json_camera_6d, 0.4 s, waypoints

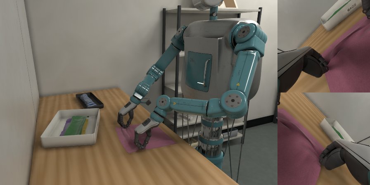R -69 186 1196, 2 96 29, -93 12 -34, 0, tips 16 44 121, 21 57 124, 4 55 122. L 21 246 988, 2 96 28, 93 -12 34, 0, tips 16 -43 121, 21 -56 124, 4 -54 122. Base. Camera 532, -2 -96 -29
{"right": {"position": [-0.069, 0.186, 1.196], "rotation": [0.355, 0.263, -0.897, -0.935, 0.117, -0.335], "gripper": 0.000, "thumb": [0.016, 0.044, 0.121], "index": [0.021, 0.057, 0.124], "middle": [0.004, 0.055, 0.122]}, "left": {"position": [0.021, 0.246, 0.988], "rotation": [-0.357, -0.257, 0.898, 0.934, -0.120, 0.337], "gripper": 0.000, "thumb": [0.016, -0.043, 0.121], "index": [0.021, -0.056, 0.124], "middle": [0.004, -0.054, 0.122]}, "base": [0.000, 0.000, 0.000]}

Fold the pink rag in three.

{"right": {"position": [-0.068, 0.184, 1.196], "rotation": [0.355, 0.262, -0.897, -0.935, 0.117, -0.335], "gripper": 0.000, "thumb": [0.017, 0.059, 0.114], "index": [0.020, 0.043, 0.119], "middle": [0.004, 0.051, 0.121]}, "left": {"position": [0.022, 0.243, 0.988], "rotation": [-0.357, -0.257, 0.898, 0.934, -0.120, 0.337], "gripper": 0.000, "thumb": [0.018, -0.060, 0.113], "index": [0.020, -0.042, 0.118], "middle": [0.004, -0.050, 0.122]}, "base": [0.000, 0.000, 0.000]}
